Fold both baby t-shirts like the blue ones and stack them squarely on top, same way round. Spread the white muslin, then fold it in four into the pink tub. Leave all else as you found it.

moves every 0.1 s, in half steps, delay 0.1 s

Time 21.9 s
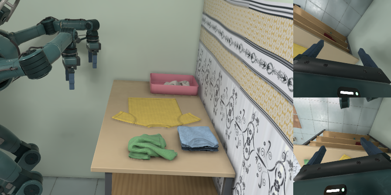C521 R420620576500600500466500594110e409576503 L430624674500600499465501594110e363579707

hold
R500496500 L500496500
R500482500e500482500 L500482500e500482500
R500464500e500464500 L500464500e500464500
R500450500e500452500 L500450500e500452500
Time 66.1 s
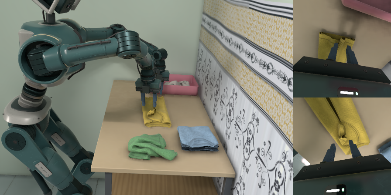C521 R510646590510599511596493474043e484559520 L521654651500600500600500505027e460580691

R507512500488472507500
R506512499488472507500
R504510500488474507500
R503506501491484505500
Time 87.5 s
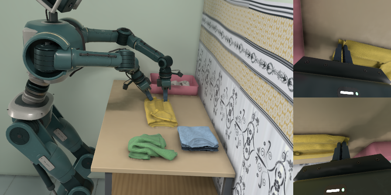C521 R514661647550585519465500593004e480586567 L533662648508600500506500400006e470584689

hold
R500486493 L500490493
R502472487 L501474486
R501462483 L500462481
R500462481 L501460478
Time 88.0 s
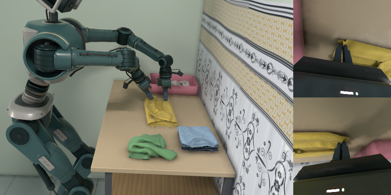C521 R514658645549585519465500594004e481584566 L533660647507600500506500400006e470583689

R501464478 L501462478
R501466478 L502466476e509478488
R501468478 L502468476
R502472476 L502470476
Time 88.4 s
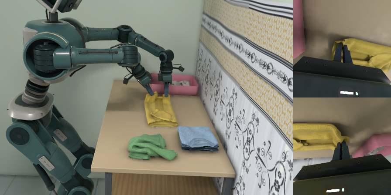C521 R514650641549585519464500593004e483578560 L533652643507600500506500400006e471579687

R502476473503502501500 L502472473503500501500
R503474470503506501500 L503474470504500500500
R502474468503506501500 L501476467503500498500
R500476469504506500500 L501476467505500497500
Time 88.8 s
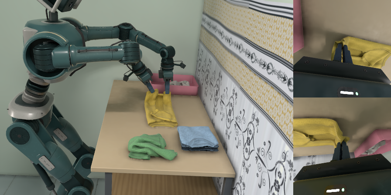C521 R515645635550585519466499594004e484574554 L534646637507600502506501400006e473576683

R501478464505508501500 L501476464
R502478461504508502500 L502478461506500499500
R504478460503506501500 L502480461506500499500
R501480460504506500500 L501480460505500497500e512482462
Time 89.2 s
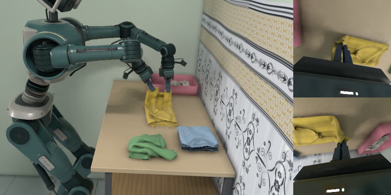C521 R515640628550584519471496596004e486570546 L534641629509599505506504400006e475574678

R500484458504506500500 L502482457503500498500
R502486457503506501500 L502484457503500498500
R502490473501504502500 L501490471
L501496490502500499500
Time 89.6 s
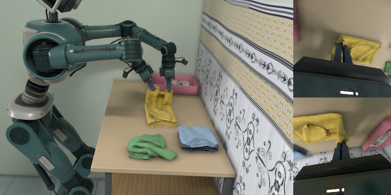C521 R515636619551584519475493597004e486568537 L534637621510599508506508400006e478571670

hold
R500502500
hold
hold
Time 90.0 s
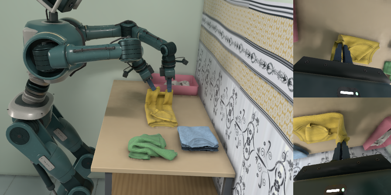C521 R515635618551584519476493597004e486567536 L535637619511599509506508401006e478571669

hold
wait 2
R502504476504502500500 L501504478502500499500
R502508454509504499500 L502506457503500498500
R505510443510504501500 L502510442506500499500
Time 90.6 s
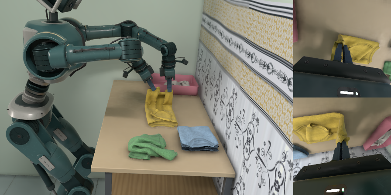C521 R515636617551584520476492597004e486568534 L535637618511599509506509401006e478571667

R504510449510504501500 L503510447506500499500
R504512453509504499500 L503512451505500497500
R504512453509506499500 L502512454
R503512456510506501500 L503514456505500497500e500506451
